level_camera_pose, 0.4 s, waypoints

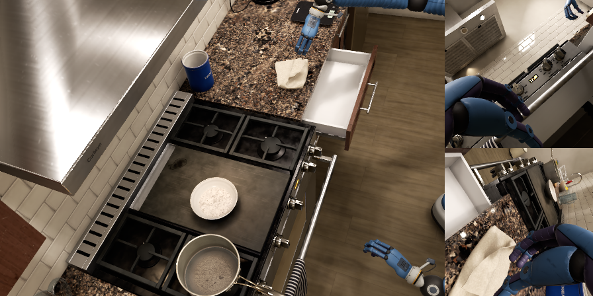R 155 1278 1485, -31 94 14, -40 0 -92, 47, tips 15 10 144, 24 73 142, 6 73 142, -11 73 138. L 306 1573 628, -63 56 54, 43 83 -37, 37, tips 15 -16 145, 23 -67 142, 6 -67 142, -11 -68 137. Camera 2310, -14 79 60, 99 17 0
R539820621469594514460500408047t500500500i500500500m500500500r500500500 L576893407437556554543583463037t500500500i500500500m500500500r500500500

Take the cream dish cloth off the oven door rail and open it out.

R536826625480597513434496425048t500501500i500499500m500499500r500499500 L576893407437556554543583464036t500499500i500501500
